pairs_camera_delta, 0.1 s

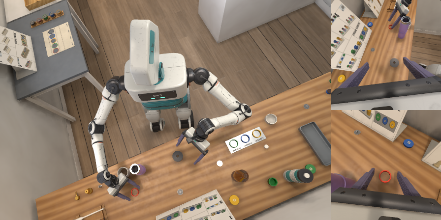R -207 535 1271, 56 60 58, -62 76 -19, 84. L 121 242 1105, -28 64 71, -68 -66 32, 128. Base. Camera 1389, -12 -33 -94

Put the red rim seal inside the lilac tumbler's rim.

R: position x=+2 y=+7 z=+18 rotation rx=-0.1 ry=+0.1 rz=+0.0 grip=-8 | L: position x=+0 y=+0 z=+0 | base forward=+0 left=+0 turn_left=+0.0
